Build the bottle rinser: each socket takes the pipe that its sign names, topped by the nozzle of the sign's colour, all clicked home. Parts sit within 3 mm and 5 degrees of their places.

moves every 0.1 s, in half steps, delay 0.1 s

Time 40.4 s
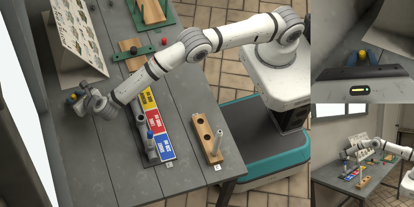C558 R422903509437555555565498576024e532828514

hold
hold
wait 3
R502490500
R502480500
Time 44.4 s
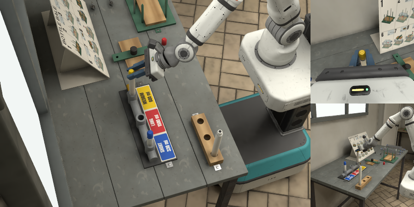C558 R478860505417555495493499600020e582760538

R500528500500500494500
R500532500
hold
hold
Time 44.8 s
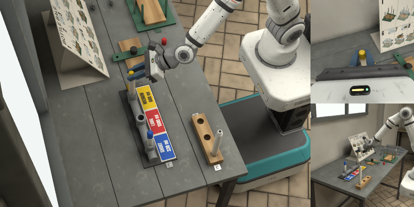C558 R478862505417555494493499600020e581760537

hold
R500518500
R500510500500500496500
R500502500500500498500
R500496500
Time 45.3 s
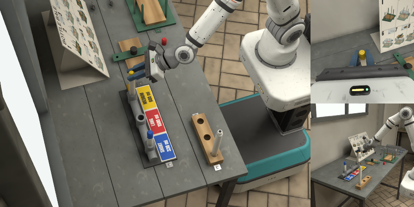C558 R478862505417555495493499600020e581760537

hold
R500496500500500500500
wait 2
R500496500500500502526
R500498500
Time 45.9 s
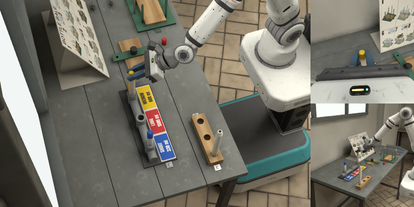C558 R477862505417556495493499600020e581760538

hold
R500500500500500500500
hold
hold
